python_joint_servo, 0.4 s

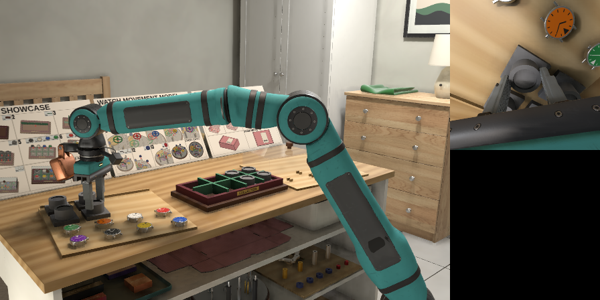R joints -17 26 72 0 82 7, 879 245 48, 0 0 -100, -18 98 0, 47. Base. Camera 47 1175 485, 42 -88 -23, -90 -43 1
arm.servo_j([-0.292, 0.453, 1.250, -0.003, 1.435, 0.115])
arm.gripper.move(0.047)
base.move(0.000, 0.000, 0.000)

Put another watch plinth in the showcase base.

arm.servo_j([-0.282, 0.435, 1.191, -0.004, 1.513, 0.101])
arm.gripper.move(0.043)
